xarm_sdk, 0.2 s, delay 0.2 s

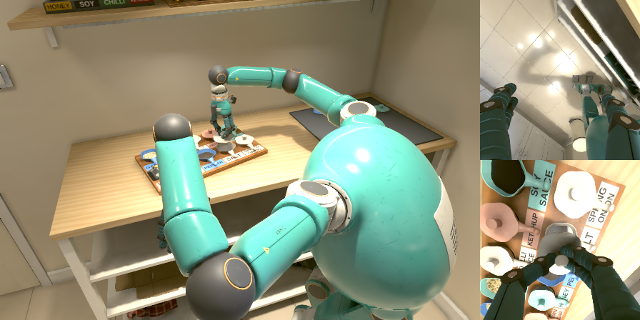R 570 -175 963, 0 0 -100, -99 15 0, 6, tips 0 -13 145, 12 9 146, -12 11 147. L 322 358 1056, 1 1 -100, 0 -100 0, 126, tips 0 75 145, 12 -74 147, -12 -74 147. Base. Camera -61 750 1578, 43 -71 -56, -87 -49 -4
right.set_servo_cartesian([569.6, -174.5, 963.1, -179.9, 0.0, -98.5])
right.set_gripper_position(41)
right.move_thumb(0.0, -13.1, 144.6)
right.move_index(11.5, 8.7, 145.9)
right.move_middle(-11.5, 11.5, 146.7)
left.set_servo_cartesian([322.1, 358.0, 1056.3, -179.7, -0.4, 0.1])
left.set_gripper_position(850)
left.move_thumb(0.0, 75.1, 145.4)
left.move_index(11.5, -74.1, 146.5)
left.move_middle(-11.5, -74.1, 146.5)
base.move(0.0, 0.0, 0.0)

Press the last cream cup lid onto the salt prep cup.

right.set_servo_cartesian([570.6, -173.9, 962.8, -180.0, 0.0, -98.5])
right.set_gripper_position(0)
right.move_thumb(0.0, 0.6, 138.7)
right.move_index(11.5, -0.1, 141.9)
right.move_middle(-11.5, -2.5, 140.7)
left.set_servo_cartesian([323.2, 358.9, 1055.6, -179.8, -0.3, 0.1])
base.move(1.4, 1.0, 0.0)
